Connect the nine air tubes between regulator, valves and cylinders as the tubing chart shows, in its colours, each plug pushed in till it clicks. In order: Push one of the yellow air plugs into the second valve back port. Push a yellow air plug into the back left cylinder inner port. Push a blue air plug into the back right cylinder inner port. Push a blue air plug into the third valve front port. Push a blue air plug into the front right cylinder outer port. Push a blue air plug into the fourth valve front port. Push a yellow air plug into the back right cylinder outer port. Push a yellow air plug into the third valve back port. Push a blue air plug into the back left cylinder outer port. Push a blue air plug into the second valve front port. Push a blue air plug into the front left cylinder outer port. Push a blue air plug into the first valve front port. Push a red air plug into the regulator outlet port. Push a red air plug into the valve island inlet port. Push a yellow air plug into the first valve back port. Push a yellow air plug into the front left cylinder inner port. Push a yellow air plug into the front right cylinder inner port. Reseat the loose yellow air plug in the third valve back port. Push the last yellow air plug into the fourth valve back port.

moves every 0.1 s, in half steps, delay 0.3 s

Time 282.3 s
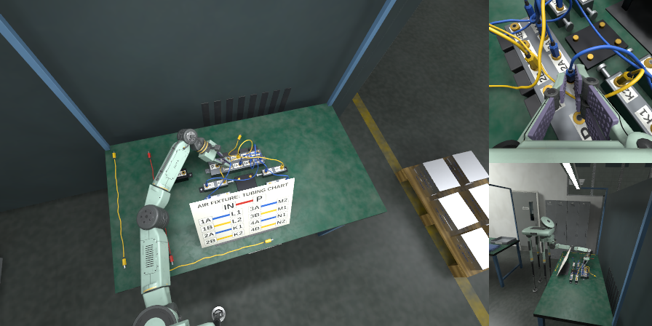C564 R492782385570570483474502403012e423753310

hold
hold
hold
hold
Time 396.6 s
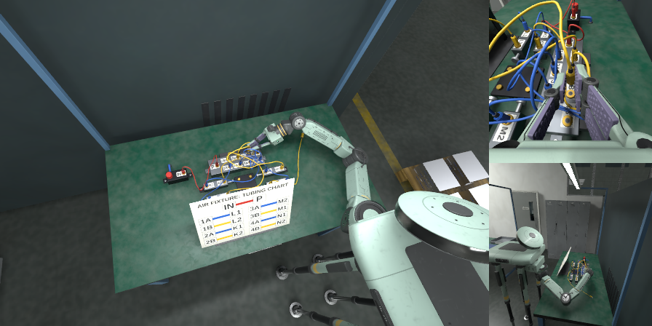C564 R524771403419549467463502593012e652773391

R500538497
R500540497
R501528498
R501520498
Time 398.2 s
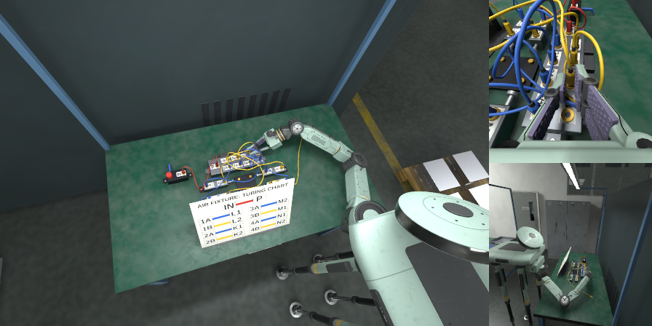C564 R524781403418547467464501593012e653780389

hold
hold
R498518499
R498510499
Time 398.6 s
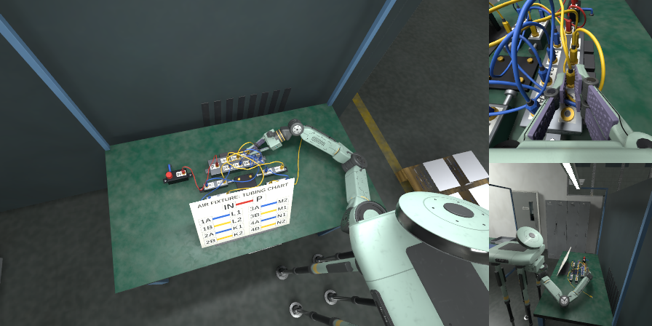C564 R524782403417546467464501593012e654781388

R498504499
R500500500
R500500500
hold
hold
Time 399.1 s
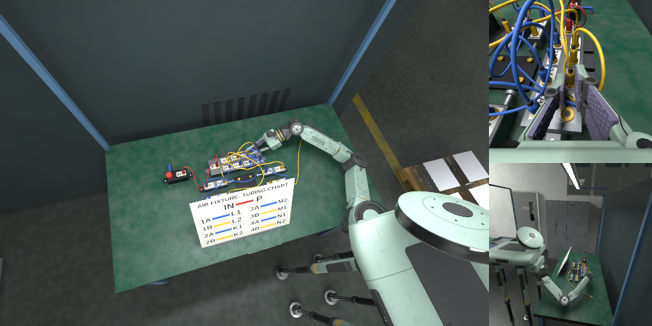C564 R524782403418547467464502593012e653780389

R500500500500500500512
hold
hold
hold
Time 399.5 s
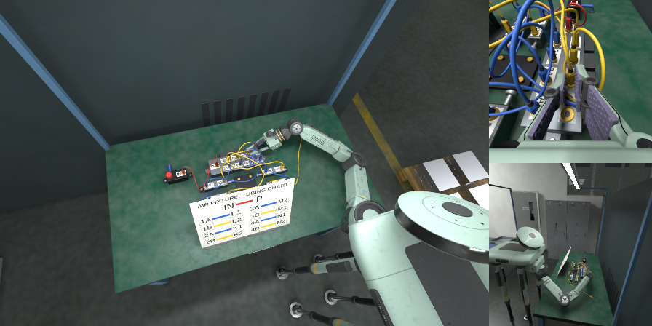C564 R524782403419548467464502593012e653779389

hold
hold
hold
hold
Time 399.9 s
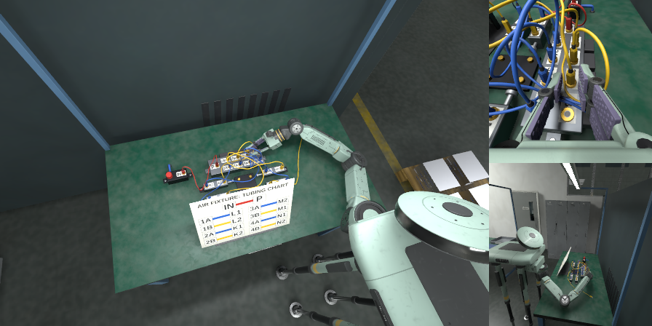C564 R524782403419548467464502593024e653779389

R512492505
R523482510500500500503
R539466516
R550450519
R561436524
R564430527503498497500e531454501
R544430520509492487500
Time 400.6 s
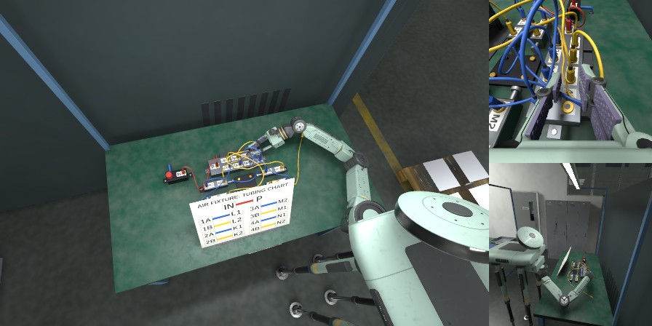C564 R530777405419548467464502593027e657777388

R518432510515488476500
R502434504521484470500
R503432505522484469500
R510436506522484472500
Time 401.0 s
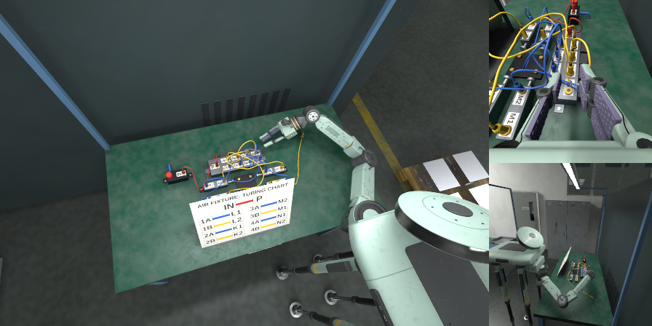C564 R540763409423554467461500592027e659763391

R516436509524484473500e459394504
R524438513525486471500
R531444516526486473500
R540454521528486474500
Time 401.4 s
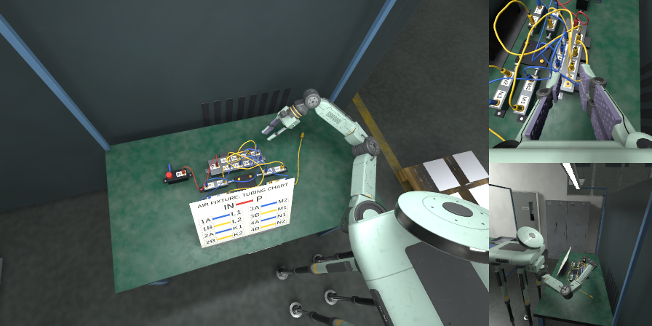C564 R542749411440574469450496587027e650741394

R546464527528486474500
R553478528528486474500
R557490529529486475500
R560504531531488477500e523466483
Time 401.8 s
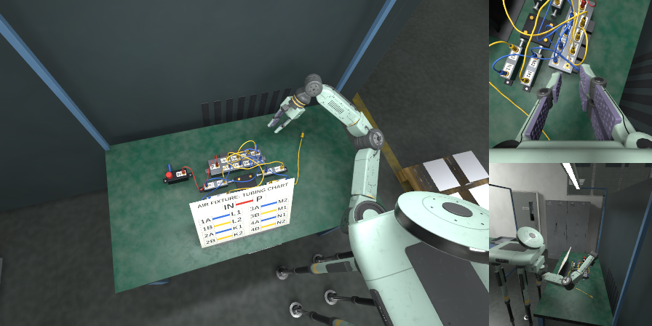C564 R549738415459589480440490580027e646725391

R559512530532488478500e534474482
R562520530534486479500e541482483
R560528528533486481500
R560536528534488482500
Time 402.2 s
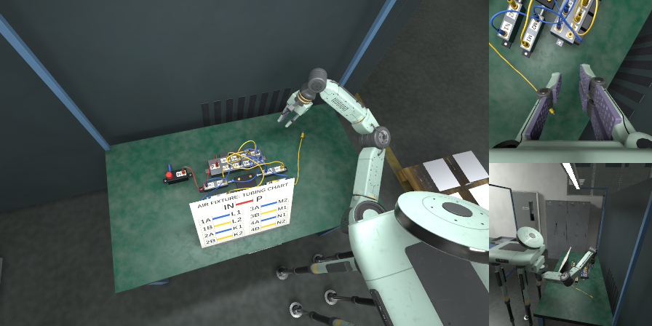C564 R561737421476597497431485571027e649718388

R559542527534490482500
R558548524534488485500
R560554526536488486500e568514474
R558562524537488487500e572520470
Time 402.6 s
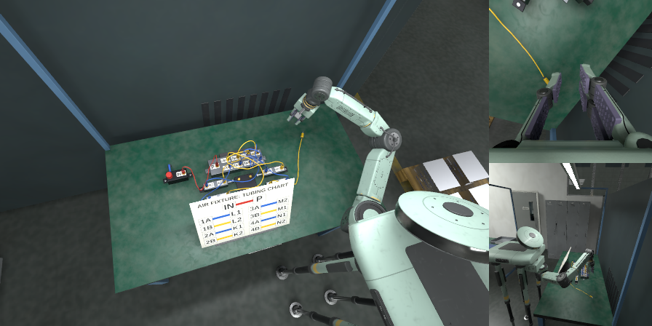C564 R573743426488597519423479560027e660718385

R556568524536488489500e572530470
R554578523536488492500e570538468
R551582521538488493500
R545592515538488496500
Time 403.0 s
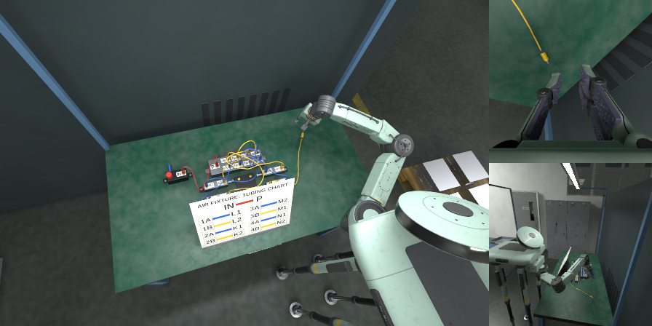C564 R586755432495590544416473546027e674723379

R535594512537490497500e555560471
R523586507530492499500e542550476
R511562502521494500500
R504534498511496499500
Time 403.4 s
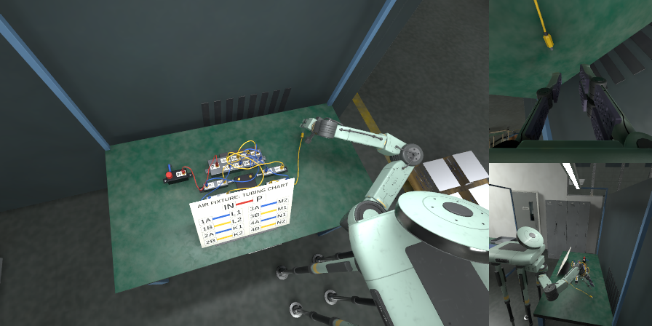C564 R595770435495577563411467533027e685730374

hold
R500502500
hold
R500504500
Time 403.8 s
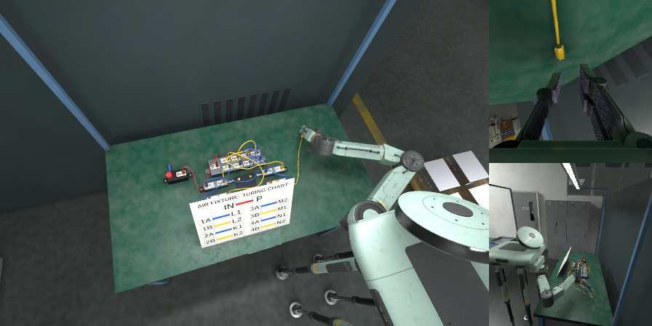C564 R598784436492566575410463522027e691739370

R500524497499500502500
R498544496499498504500
R500546497e504528498
R501534498e500516500
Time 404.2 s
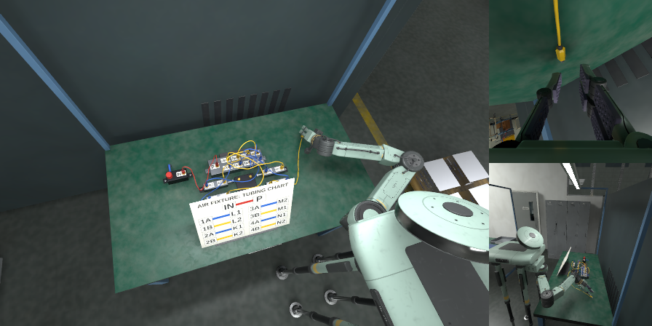C564 R598785436492566575410463523027e691740370

R500522500
R498518499
R500512500
hold
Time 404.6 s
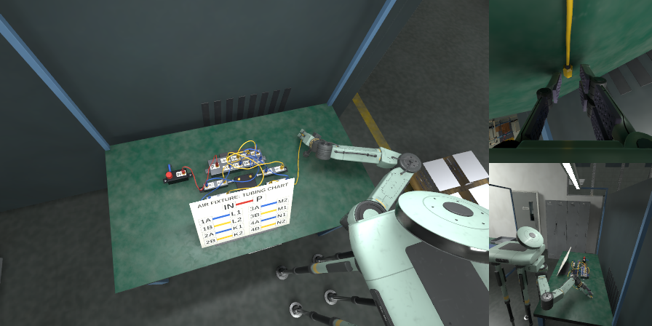C564 R598793436490566575410462522027e692745370

R499512502497500500473
hold
hold
hold
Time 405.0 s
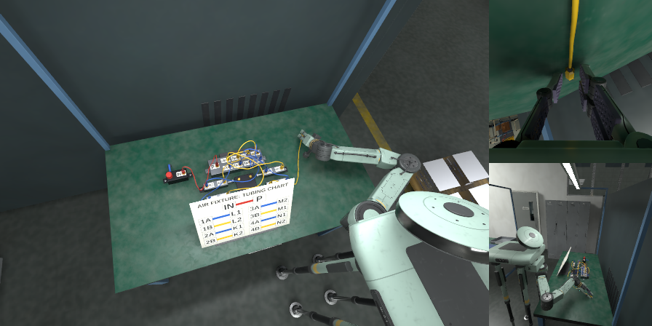C564 R598793435491565575410462522026e692745370

hold
hold
hold
hold
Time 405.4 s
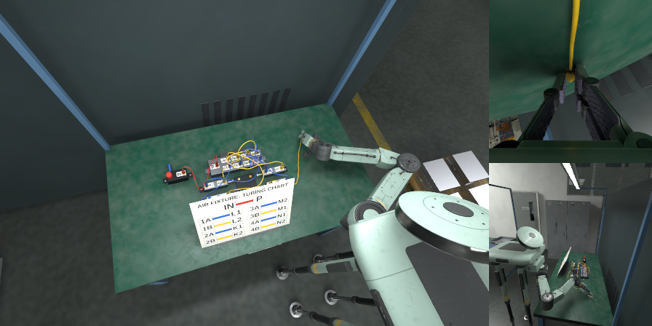C564 R598794435491566575410463522013e692745371

hold
hold
R497494500
R497482500
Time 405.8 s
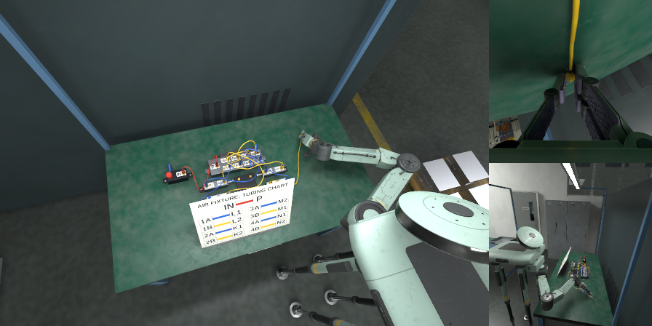C564 R598794435491566575410462522012e692746370

R499460502e500474497
R502444501498500499500e498460496
R496430502486496498500e494452498
R489422498472492499500e489448501
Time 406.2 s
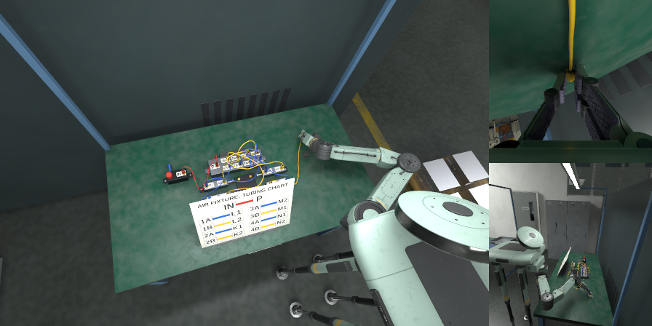C564 R598790436490566574410462522012e692743370

R477420493465490501500e477446509
R466424487463490500500e464450519
R456428483462490501500e451456529
R450434481462492501500
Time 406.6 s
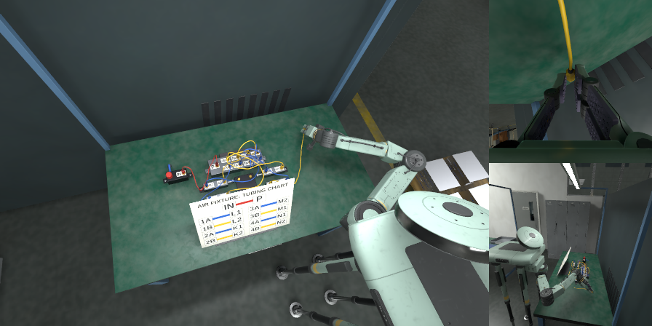C564 R596775435488578562409466524012e689733370

R446442477462492501500
R440448474463492500500
R437452472462492501500
R436456470462494501500e423478534
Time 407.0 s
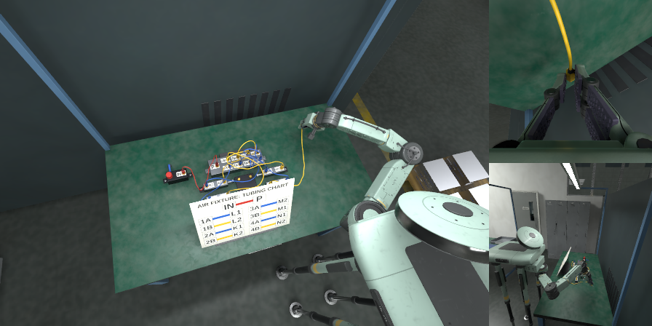C564 R587762432484590541408472526012e682726375

R431462469462496501500e420480531
R430468468465496501500
R428474467463496503500
R428482467463496503500
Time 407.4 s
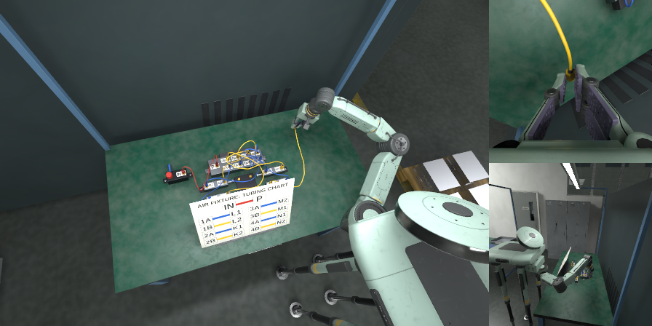C564 R572751425482598510406480529012e662721385

R425492467460498503500
R422498464460498503500e414512520
R424510466463498503500
R425522467465500504500
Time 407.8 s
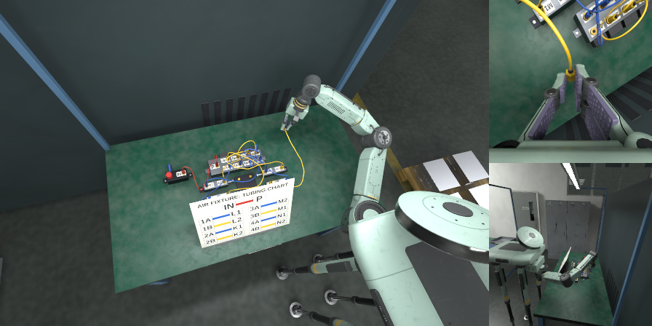C564 R557747418480596482406486531012e644722391

R431542472462500504500
R439558476462500504500
R452574485461502506500
R467580492464502505500e472570508
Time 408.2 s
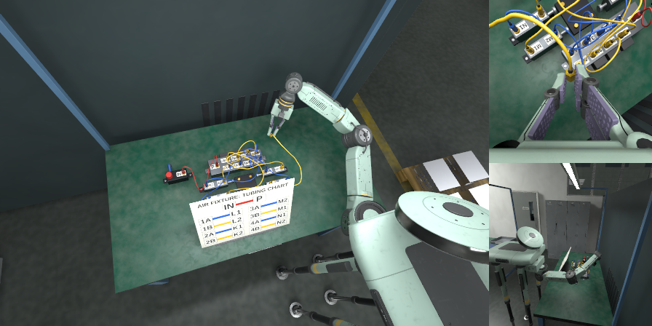C564 R541751411479588457406493533012e628728394

R483570498470502503500
R492554501479502503500
R497528500489502501500
hold
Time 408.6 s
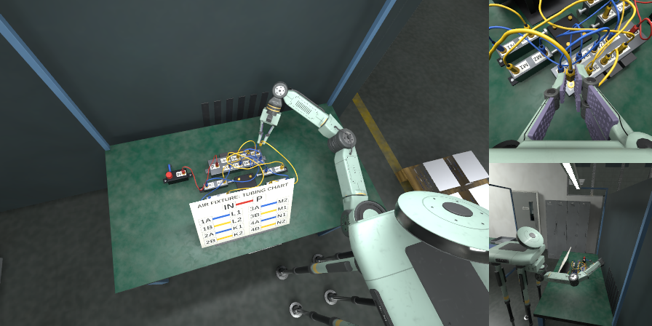C564 R534765409476575438406499534012e621740396

R502500501
hold
hold
hold
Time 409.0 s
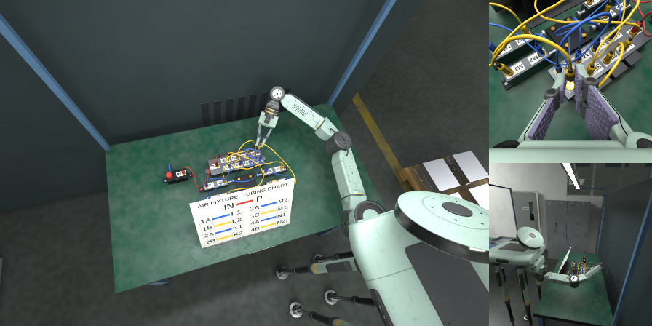C564 R533770409475570433406501535012e619746396

R501522498
R501542498499500502500
R500544500
R500528500
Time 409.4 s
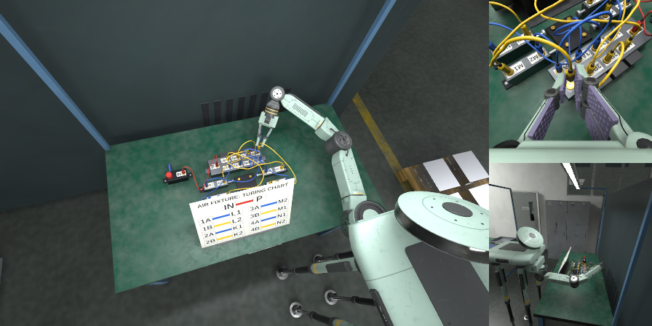C564 R534771409475570433406501535012e619747397

R498520499
R500516500
R500516500
R500516500
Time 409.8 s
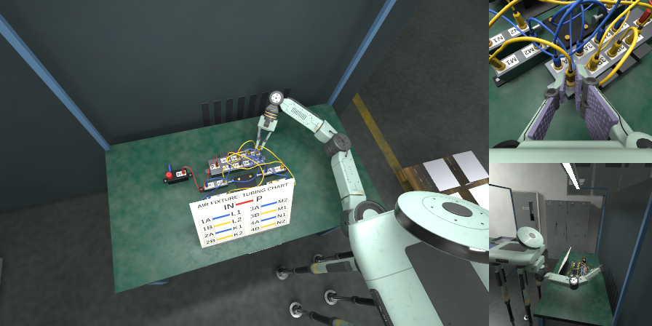C564 R534779409475569432406500535012e620751397

R500514500
R500510500
hold
hold
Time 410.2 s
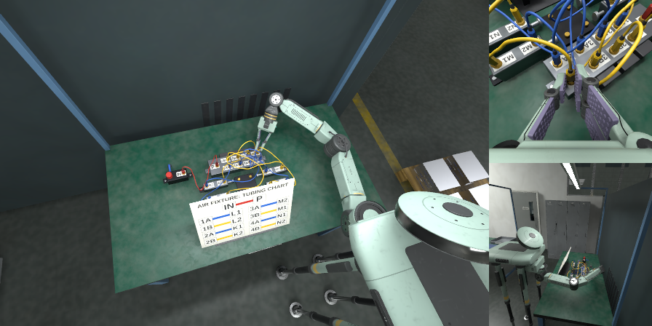C564 R534780409475569432406500535012e621752397

R500512500
R500518500
R500524500
R500528500e502502501
hold
R500520500
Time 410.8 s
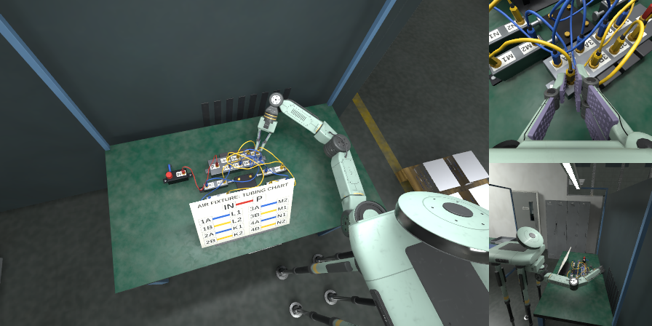C564 R534781409474569432406499535012e621753397

hold
hold
hold
R500512500
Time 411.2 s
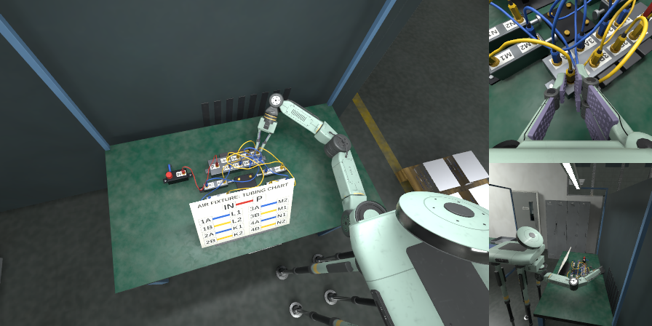C564 R534782409474568432406499535012e621753397

R500506500
R500500500
R500496500
hold
R500496500
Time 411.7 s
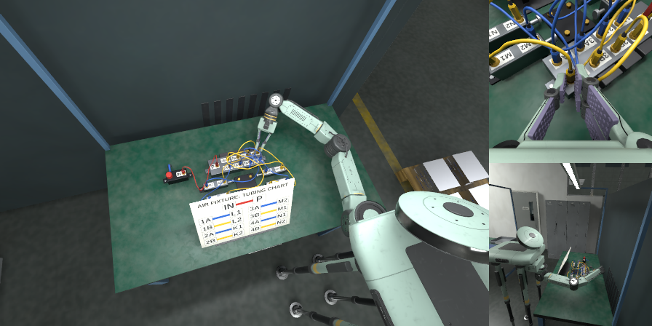C564 R534782409475569432406500535012e621752397

hold
hold
R500496500500500500512
hold
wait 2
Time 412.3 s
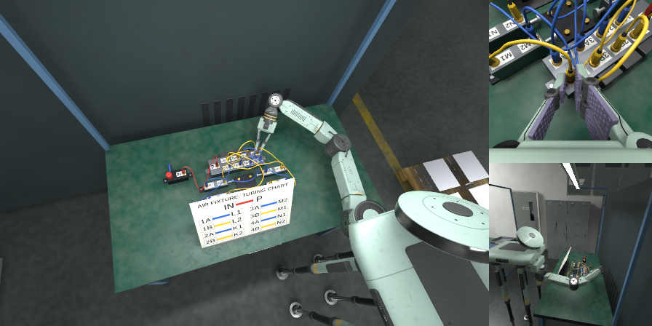C564 R534782409475570433406500535012e621752397

hold
hold
hold
hold
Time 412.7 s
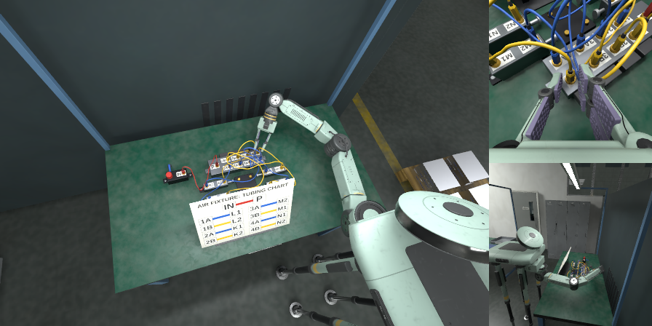C564 R534781409475570433406500535024e621752397

R505490510
R509476521500500500503
R512456532
R512438535501500498500
R507414525515500495500
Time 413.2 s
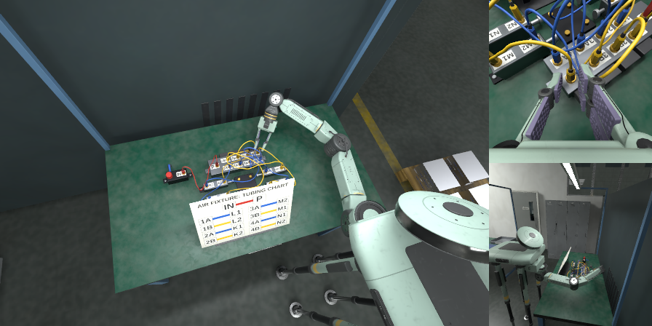C564 R535779411475570433406500535024e620750397

R503398508528498490500e485412490
R500388497536498486500e489398482
R498396496536500486500e487406478
R498432499529500491500e494434482
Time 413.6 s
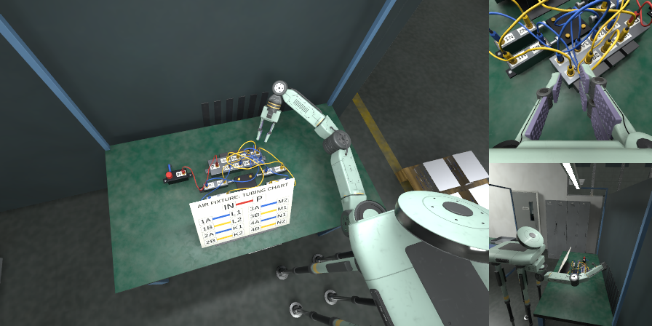C564 R536762416478577440406500535027e616738395

R498470499519500493500e499462489
R500494500510500495500e501488496
R500500500504500498500
hold
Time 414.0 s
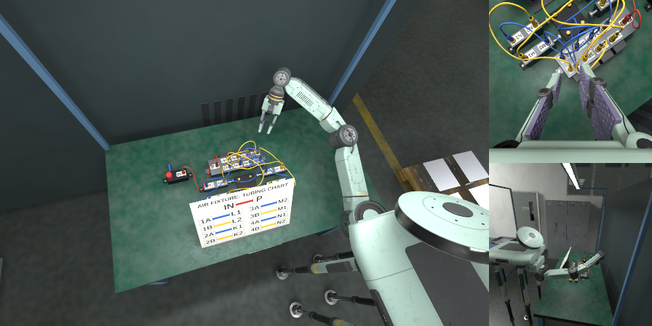C564 R536747415484589457406500535027e615724392

hold
hold
hold
hold
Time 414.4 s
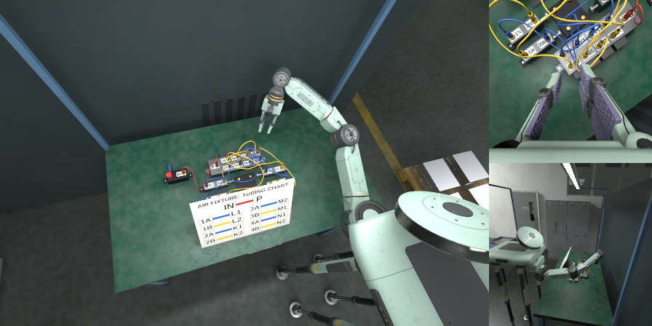C564 R536747415485590459406500535027e615723392

hold
hold
hold
hold
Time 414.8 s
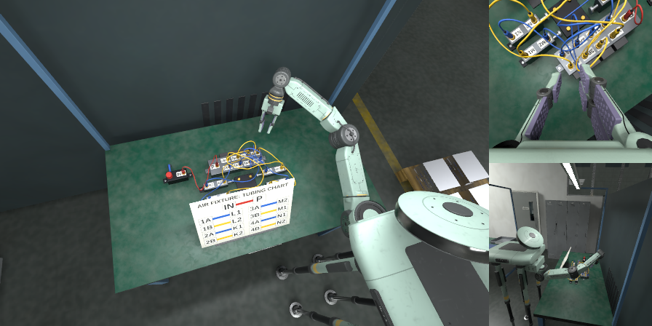C564 R536747415485590459406500535027e615723392

hold
hold
hold
hold
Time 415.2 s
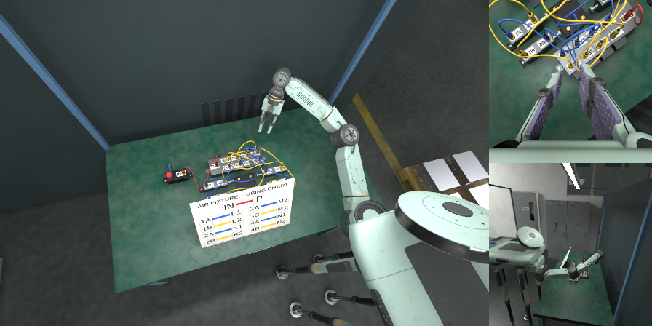C564 R536747415485590459406500535027e615723392

done
